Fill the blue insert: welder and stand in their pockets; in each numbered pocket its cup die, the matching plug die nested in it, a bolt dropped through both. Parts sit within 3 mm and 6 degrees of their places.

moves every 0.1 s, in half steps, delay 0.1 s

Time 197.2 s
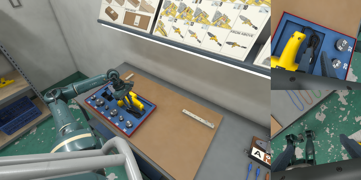C545 R580603221501600500547500412110e542564159 L491663379540588476447501415024e400622359

L601502482499488498500
L600502483501488497500
L600502483502490499500
L600502483500490500500
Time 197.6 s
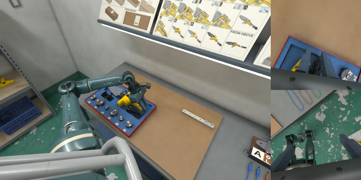C545 R580603221501600500547500412110e542564159 L513664375543588479454501411024e415618368

L600502483500490500500e586482524
L601502482502490499500e588480520
L601500482501490497500
L600502480499490498500
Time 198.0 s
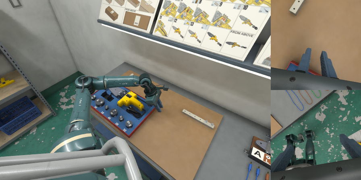C545 R580603221501600500547500412110e542564159 L535664371544588482461501408024e434615374

L601504482500490500500
L601502482502490499500
L600502483502490499500
L600502483500490500500
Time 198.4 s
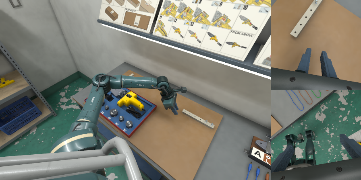C545 R580603221501600500547500412110e542564159 L555664368545588484467500406024e455613374

L601502482500490500500e596492474
L601502482502488499500e596494466
L600502483502488499500e596502459
L598504484500490500500e596506449
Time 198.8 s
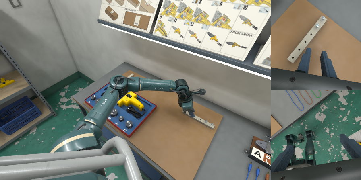C545 R580603221501600500547500412110e542564159 L577665364546588488475500403024e477612368

L594510485499492498500
L582516485501492497500
L553524493502494499500
L525528498
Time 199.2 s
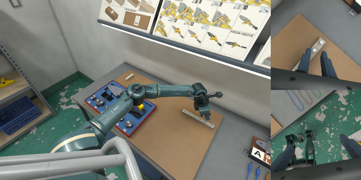C545 R580603221501600500547500412110e542564159 L597667360547588491481500402024e497614356

L508520502
hold
hold
hold
hold
